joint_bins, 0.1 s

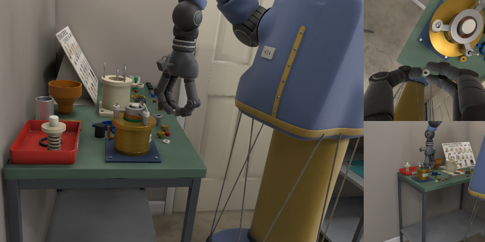R joints 132 12 -125 126 -47 21 -83, 562 29 126, 0 0 -100, 21 -98 0, 7, tips 0 -16 158, 15 13 159, -15 14 160. Torso joints 625. Camera 1015 742 400, -53 -78 -33, -85 52 13

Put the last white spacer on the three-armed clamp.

131 132 126 126 126 132 122 8 128 128 128 128 128 128 128 128 129 128
